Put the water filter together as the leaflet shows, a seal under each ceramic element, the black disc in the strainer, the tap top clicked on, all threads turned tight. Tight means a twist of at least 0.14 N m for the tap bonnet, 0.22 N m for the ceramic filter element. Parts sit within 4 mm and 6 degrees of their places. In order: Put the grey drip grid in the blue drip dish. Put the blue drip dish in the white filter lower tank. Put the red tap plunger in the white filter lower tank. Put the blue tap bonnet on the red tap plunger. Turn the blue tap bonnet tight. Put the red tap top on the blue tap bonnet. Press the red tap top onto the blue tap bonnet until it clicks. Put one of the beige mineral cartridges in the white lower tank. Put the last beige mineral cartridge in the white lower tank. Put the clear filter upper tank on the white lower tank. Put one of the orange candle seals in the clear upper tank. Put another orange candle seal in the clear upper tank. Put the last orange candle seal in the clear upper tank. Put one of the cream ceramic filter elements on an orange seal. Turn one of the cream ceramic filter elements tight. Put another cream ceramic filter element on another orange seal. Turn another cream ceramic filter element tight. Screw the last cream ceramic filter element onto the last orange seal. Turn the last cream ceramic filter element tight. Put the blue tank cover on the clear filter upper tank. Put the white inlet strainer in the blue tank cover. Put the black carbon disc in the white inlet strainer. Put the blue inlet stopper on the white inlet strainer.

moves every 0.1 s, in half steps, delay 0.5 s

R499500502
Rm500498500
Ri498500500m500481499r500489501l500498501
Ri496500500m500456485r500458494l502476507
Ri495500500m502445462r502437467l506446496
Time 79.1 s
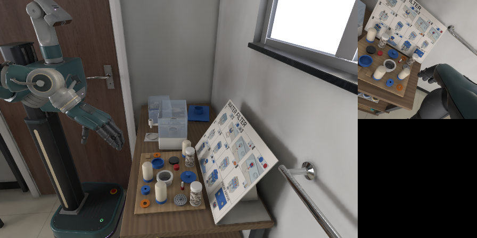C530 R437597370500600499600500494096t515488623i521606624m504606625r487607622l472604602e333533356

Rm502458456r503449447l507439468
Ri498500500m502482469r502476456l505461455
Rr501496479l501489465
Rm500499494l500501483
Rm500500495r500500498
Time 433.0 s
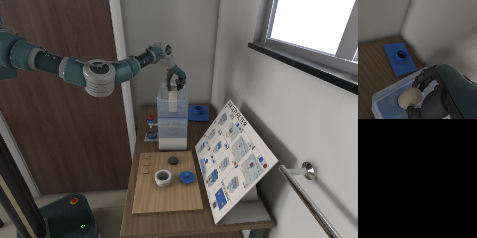C530 R490597488485599508591511540035t514522624i524573625m506572625r490540565l478539559e428557406

R496496501498616499500t503513498r500500497l500500498
R494496500499598498500l500500498e487476596
R494496498498572499500t504511498i499495499m500496499
R499496498498522499500t501504500i500498500m500498500r500500501l501500500
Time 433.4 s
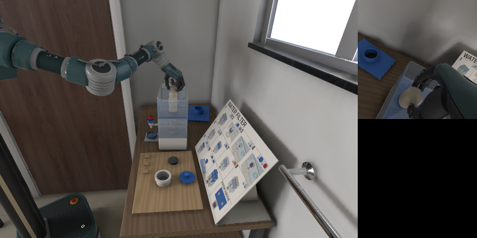C530 R490597488495599516592511463034t513522624i524571625m506570625r490540561l479540555e428558415

R501496498498472499500t500499500i500501500m500501500l501500501
R502498499500426500500t500499500
R502498499500398500500t500498500i500502500m500502500l500500501
R501498498500386500500t499498500i500503500m500502500
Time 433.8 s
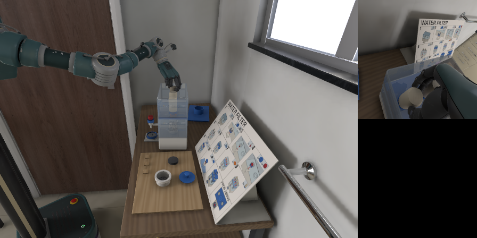C530 R489596488506599516556510418034t513522624i524571625m506570625r490540559l479540553e425555432

R498498499500382500500m500502500e511498414
R498498501500384500500t499499499
R499498504500390500500t503503500i500497500m500499500r500500506l500499505
R499498504502408501500i500498500m500499500r500500505
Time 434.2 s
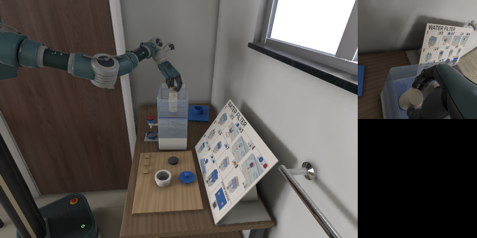C530 R490596488497599516590510458038t513519624i524573626m506572625r490540561l479540554e427558421

R499498502502432501500t503508499i499496499m500498499r500501503l500500503
R498498501502476499500t501511498i499495499m500496499r500501498l501501498
R496496501502522499500t501512498i499494499m500495499r500500497
R494496498500564500500r500500497
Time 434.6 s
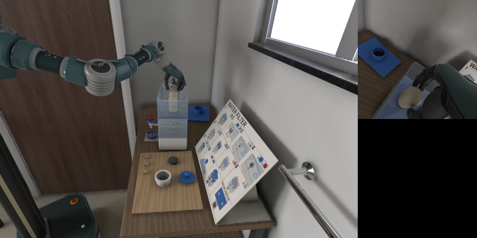C530 R490597488485599507592511536039t514519624i524574626m506573625r490540564l478539557e429557407

R494498498500594500500t502512498i499493499m500494499r500500497l500500498
R494498498500612500500i499492499r500500497l500500498
R494498498500618500500l500500498
R496498499498618499500r500501497l500501498
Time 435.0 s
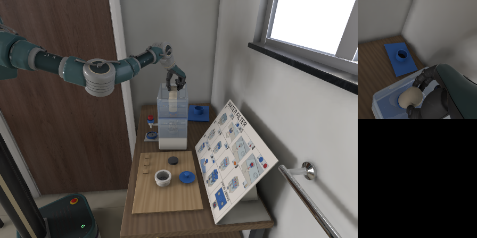C530 R490597488485599506587511547035t514523624i524573625m506572625r490540563l479540557e429557405

R496498501498616499500
R494498500498600499500i499494499r500501497l500501498
R496498499498576499500t505514497l500501498
R496498499498546499500
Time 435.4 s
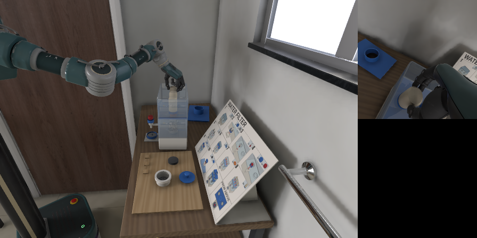C530 R490597488493598516596511475034t514523624i524572626m506571625r490540560l479540555e427559414

Rr499501499l500501499
hold
hold
R499498498500478500500t503508499i500497499m500497499
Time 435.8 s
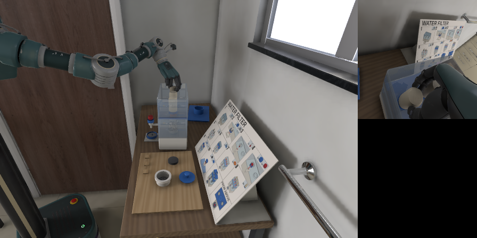C530 R489596488506598516557510418034t513522624i523571626m506570625r490541557l478541552e424557433

R499498498500450500500t500501500i500499500m500499500e515510448
R501498498500420500500t499499500i500501500m500501500
R502498499499396502500t499499500i500501500m500502500
R502498501499384502500t499499500i500502500m500503500
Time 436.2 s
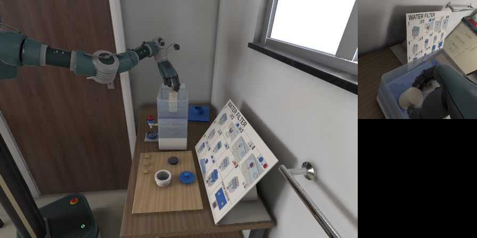C530 R489596488507599515550510414034t514522624i523571626m506570625r490542556l478542551e423556436

R500498500500382500500t499498500i500503500m500503500e510498415
R499498502500384500500t499497500i500503500m500503500
R499498502500390500500t501504500i500496500m500498500r501498510l501497508
R499498502502410501500t502504500i500497500m500499500
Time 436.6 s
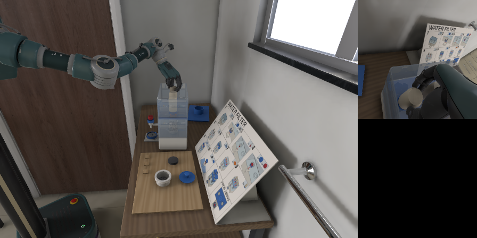C530 R490597488498599516586510450037t514520625i523573626m506572625r490542556l478542551e427559421

R499500502502434499500t502509499i500496499m500497499r500499507l501498506
R498498501502480499500t501511498i500494499m500496499r500501498l500500499
R496498499502526501500t500513497i500494499m500495499r500500497l501500497
R495498496500568500500t500514497i499494499m500495499r500500497
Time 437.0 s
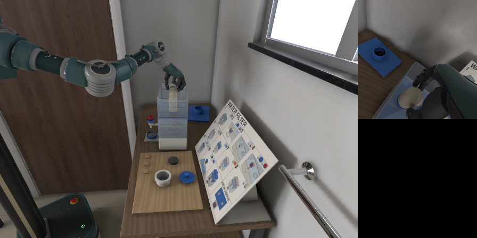C530 R490597488485599507592511537039t514520625i524573626m506573625r490540561l478540555e428558407

R495498496498598499500i499493498m500494498r500500497l501501498
R494498498498612499500l500500498
R494498498501616498500i499493499m500494499r500500497l500500498
R494498498501618498500t502513497r500500497l500500498
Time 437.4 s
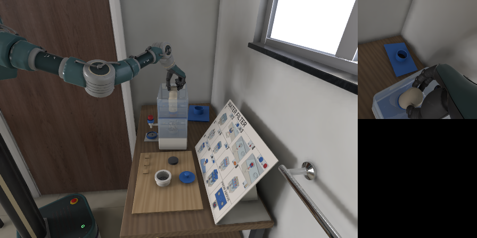C530 R490597488484599507588511546034t514522624i524572626m506572625r490540563l479539557e428558406

R492498500500616500500
R492498500498596501500
R494498500498570501500t502511498i499495499m500496499r500501499l500501499
R494498498498520499500t501504500i500498500m500498500l500500499
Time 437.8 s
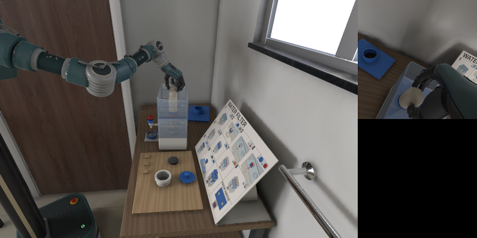C530 R490597488496599517592510462034t514523624i524571625m506571625r490540559l479540554e427560416

R497498497500472500500t500499500i500501500m500501500r500500501l500500501e508502471
R501498498500428500500t500499500i500501500m500501500r500499501
R502498499500398500500t499498500i500502500m500502500l500500501
R500500500499384502500t499499500i500503500m500503500
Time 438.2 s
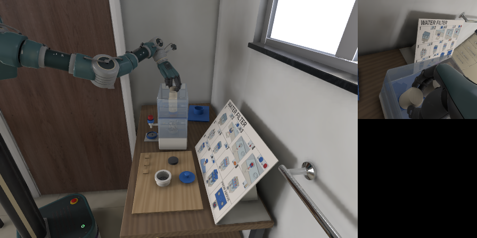C530 R489597488506599516556510418034t514522624i524571626m506571625r490540558l479540553e423557434

R499500502499382502500t499498500i500503500e510500415
R499498504502384501500
R499496504502388501500t501503500i500497500m500498500r499500507l501499506
R499496504502408499500t501506500i500494500m500495500
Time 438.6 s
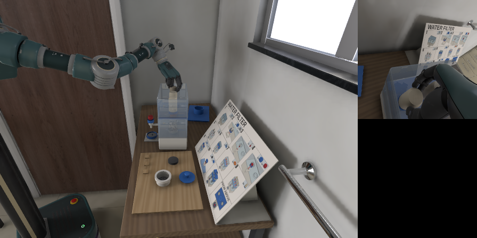C530 R490597488499599516585509448038t515520625i524573626m506573625r491540559l478540553e426560422

R501496504502432499500
R497498503502476499500i499498499m500500499
R496498501502520501500t500508498i499496499m500499499r500501499l500500499
R494498498502562501500t501513497i499495499m500497499r500500497l500500497
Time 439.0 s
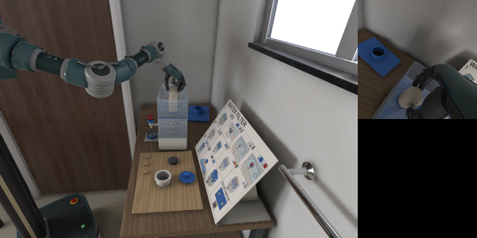C530 R490597488486599508595512528041t514519625i524575626m506575625r490540560l479540554e428559408

R494498498500592500500t502513497i499494499m500495499l501500497
R494498498501610498500t503513497i499492498m500494498r500500497e498502543
R494498500499616498500r500500497l501501498
R494496500498616499500m499494499l500500498
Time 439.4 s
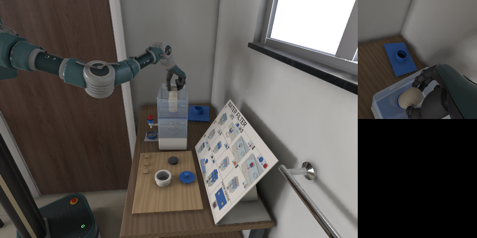C530 R490597488484599506587511547036t514522625i524572626m506572625r490540565l479539559e428559406

R494496500498616499500i499493499r500500497l500500498
R494496500498602499500r500501497l500500498
R494496500498578499500t503513498i499494499m500496499r500500498
R496496499498532499500t501506499i500497499m500498499r500499500
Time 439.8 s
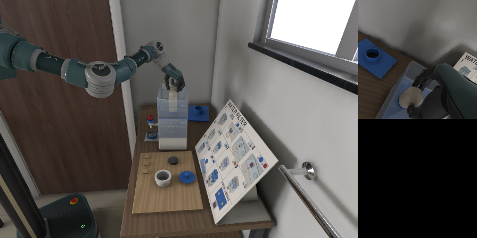C530 R490597488494599516597510476034t514523624i524572625m507571624r490540562l479539556e427560414

R498496499500482500500t500499500i500500499m500500499r500499502l500500501e507496483
R501496498500436500500i500501500m500501500
R501498498500404500500t500498500i500502500m500502500
R500500500500388500500t500499499i500503500m500503500
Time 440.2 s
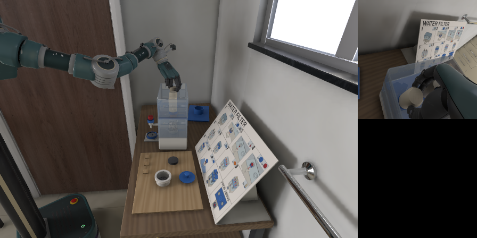C530 R489597488506599515555510417034t514523624i524572626m506571625r490540558l479540553e424557433

R499498502500382500500t500498500
R499498502502384501500e509494428
R499498502502388501500t501500501m501501501r500500503l501499503
R499498504502402501500t501505500i500496500m501496501r500501506l501499505
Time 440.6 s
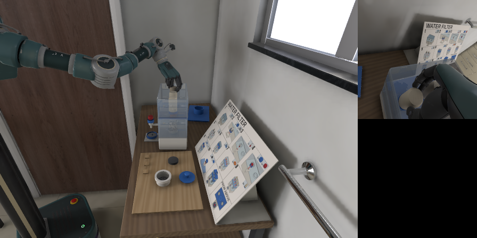C530 R490597488499599516583510445038t514520624i524573625m506572625r490539560l478540554e426559423

R499498504502424499500t501506500
R499496502502466499500i500496500m500495500
R496498501502514501500i499500500m500499499
R494498498500556500500t500508499i499498500m500498499r500500498l500501499
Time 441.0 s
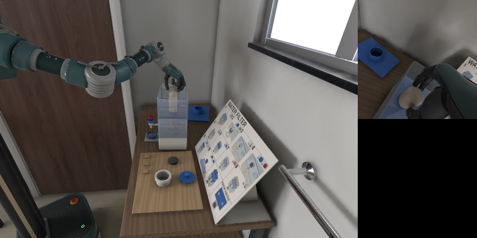C530 R490597488486599509596511524042t514518624i524575625m506575625r490539561l479539555e428559407

R492498498500588500500t501513497i499496499m500495498r500500497l500500497
R494498500500606500500t502513497i500494499l501500497
R494498500498614499500t502513497i500492499m499492498r500500497l501500497e496500570
R494498500498616499500r500500497
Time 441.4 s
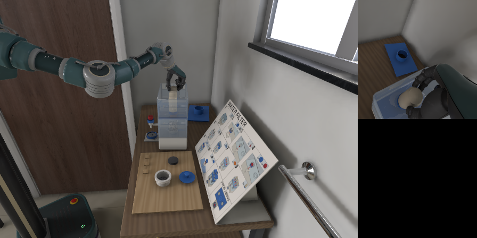C530 R490597488484599507589511544036t514521625i524573625m507572625r490540566l479539559e428558406

R494498500499618498500i499493499l500500498
R494496500498606499500t503513497i499494499m500494498r500500497l500500498
R494496500498584499500
Rt502507499i500497499m500497499r500500499
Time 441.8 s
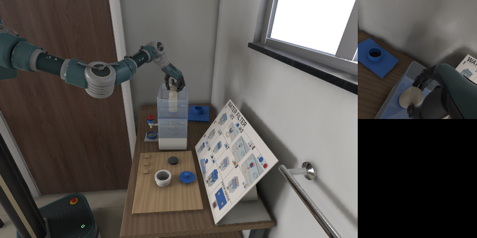C530 R489597488492599515598511481034t514523624i524572625m506572625r490540563l479539556e427560414

R496496499498492499500t501500500i501500500m500499500r500500502l500500501e504494495
R501496498500446500500t500499500i500501500m500501500r500500502e513506448
R502498499500410500500t500498500i500501500m500501500
R502500501500390500500t499498500i500502500m500503500
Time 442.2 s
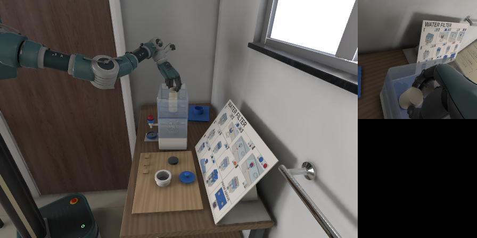C530 R489597488506599516556510418034t513523624i524572625m506571625r490540559l479539553e424558433

R500500500499382502500t499498500i500503500m500503500
R499498502499384502500e508494423
R499498504502388501500t500499500r500500501l500500501
R499498504502400499500t502506500i500495500m500495500r500500505l500500505
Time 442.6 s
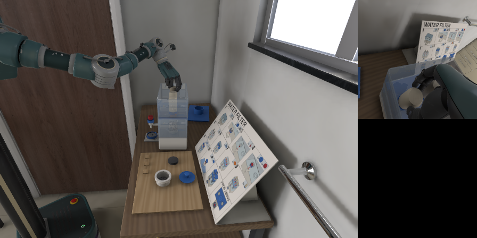C530 R490597488500599517581510442038t514520624i524573625m506572625r491540561l479539555e426559424

R499498502502420499500
R499498502502448501500i500495500
R498498501502476501500t500503499i499499499m500500499
Rt499509498i499497499m500498499r500501498l500500498
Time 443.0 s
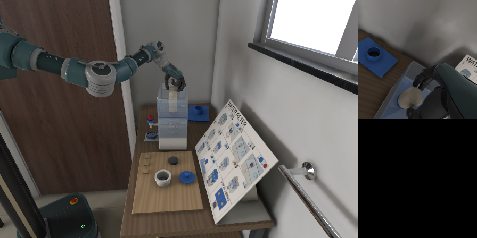C530 R490597488487599510597511521042t513518624i524575625m506575625r491540561l479539555e428559408

Rt500513497i499495499m500496498r500500497l501500497
hold
R496498501500502500500t501519495i499490498m500491497r499500497l501501497
R496498501500510500500t502530490i498485496m500486495r499500497
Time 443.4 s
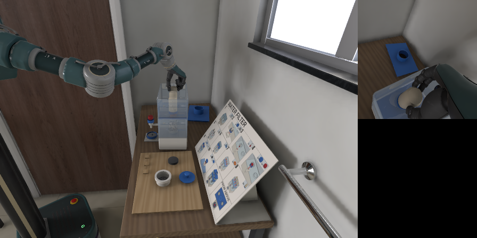C530 R490597488484599504581511558036t515521625i524572626m506571625r491540566l479539559e428558407

R496496501500520500500t503533489i498483496m500485495l500500498
R496496499500530500500t503534488i498482495m500484494r500501497l500500498
R496496499500536500500l500500498
R496496499500538500500t505534487r500501497l500501498
